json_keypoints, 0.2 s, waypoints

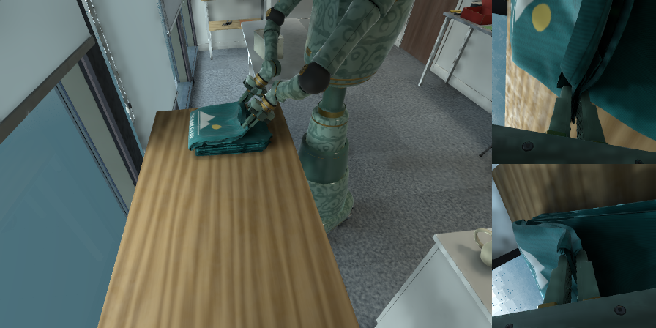R 414 -105 927, 68 0 -74, -74 1 -68, 8. L 419 106 924, 68 0 -73, -73 1 -68, 8. Base. Camera 503 1098 1617, -5 -73 -68, -99 11 -4
{"right": {"points": [333.4, -104.4, 1015.5, 424.8, -104.9, 936.5, 404.0, -104.6, 917.6]}, "left": {"points": [337.3, 105.7, 1012.6, 408.4, 105.8, 914.9, 429.0, 105.4, 934.0]}, "base": [0.0, 0.0, 0.000]}

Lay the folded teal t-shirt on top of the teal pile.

{"right": {"points": [328.0, -105.1, 1010.3, 415.8, -105.3, 927.5, 396.4, -104.9, 911.0]}, "left": {"points": [331.2, 106.7, 1006.6, 400.1, 106.2, 907.6, 419.3, 105.9, 924.2]}, "base": [-0.3, -0.3, 0.000]}
